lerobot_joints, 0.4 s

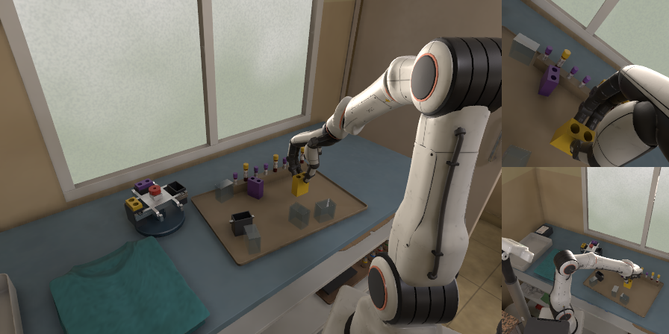R joints 58 4 121 35 31 -72, 418 -402 133, 2 -2 -100, 89 -46 3, 23, tips 21 44 176, 33 88 178, 9 89 177, -14 60 79, -31 60 72. Torso joints 512. Base. Camera 121 467 709, 42 -74 -52, -87 -50 1
{"j1.pos": 57.7, "j2.pos": 3.5, "j3.pos": 121.3, "j4.pos": 35.0, "j5.pos": 31.5, "j6.pos": -72.4, "grip.pos": 17, "thumb_x.pos": 21.0, "thumb_y.pos": 44.1, "thumb_z.pos": 175.8, "index_x.pos": 33.4, "index_y.pos": 88.3, "index_z.pos": 178.1, "middle_x.pos": 8.6, "middle_y.pos": 88.8, "middle_z.pos": 177.3, "ring_x.pos": -14.0, "ring_y.pos": 60.3, "ring_z.pos": 79.3, "little_x.pos": -31.1, "little_y.pos": 59.6, "little_z.pos": 72.1, "t1.pos": 512.2, "forward.pos": 0.0, "left.pos": 0.0, "turn_left.pos": 0.0}

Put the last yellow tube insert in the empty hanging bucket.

{"j1.pos": 47.5, "j2.pos": 1.1, "j3.pos": 122.8, "j4.pos": 14.8, "j5.pos": 21.5, "j6.pos": -32.6, "grip.pos": 6, "thumb_x.pos": 23.3, "thumb_y.pos": 63.3, "thumb_z.pos": 169.4, "index_x.pos": 31.8, "index_y.pos": 76.8, "index_z.pos": 174.7, "middle_x.pos": 8.2, "middle_y.pos": 79.0, "middle_z.pos": 173.4, "ring_x.pos": -14.2, "ring_y.pos": 60.6, "ring_z.pos": 79.1, "little_x.pos": -30.6, "little_y.pos": 59.6, "little_z.pos": 71.9, "t1.pos": 512.2, "forward.pos": 0.1, "left.pos": 0.0, "turn_left.pos": 0.0}
